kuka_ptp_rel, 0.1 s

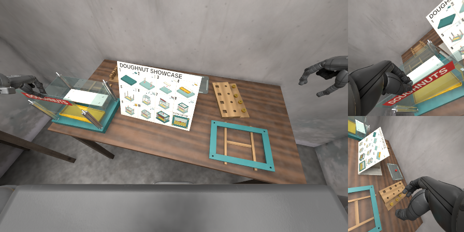R joints 100 101 -81 117 103 -71 -8, 394 -410 386, 0 1 -100, 91 42 0, 40, tips 13 13 105, 20 66 105, 6 65 105, -9 34 56, -18 33 50. L joints 59 95 -66 96 90 -44 -2, 466 528 271, 3 4 -100, -100 6 -2, 0, tips 12 -34 105, 20 -43 106, 4 -46 105, -9 -36 47, -18 -35 43. Torso joints 793. Base. Head 0 58. Camera 121 0 668, 52 0 -85, 0 -100 0

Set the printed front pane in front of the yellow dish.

R: GRIP(39.9)
L: PTP_REL {A1 -1.27, A2 -0.78, A3 -1.12, A4 -0.53, A5 -0.77, A6 2.34, A7 0.45}
L: GRIP(0.4)
